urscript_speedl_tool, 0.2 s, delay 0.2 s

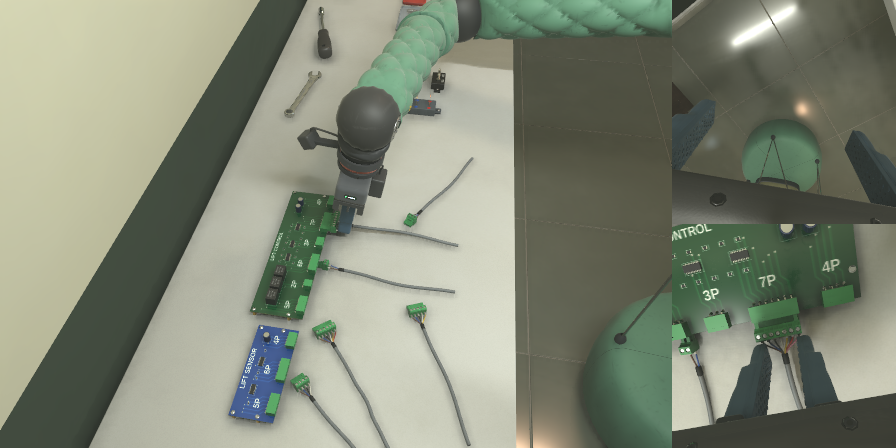R 1 702 667, -15 99 3, 19 0 98, 23. L 381 538 188, 0 100 0, -56 0 83, 110. Camera 1532, -2 73 68, 100 2 0

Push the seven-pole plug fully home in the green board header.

speedl(in_tool([0.029, 0.002, 0.009, 0.00, 0.00, 0.00]), a=5) # right
rq_move(202) # right
speedl(in_tool([-0.001, -0.001, -0.001, 0.00, 0.00, 0.00]), a=5) # left
rq_move(0) # left
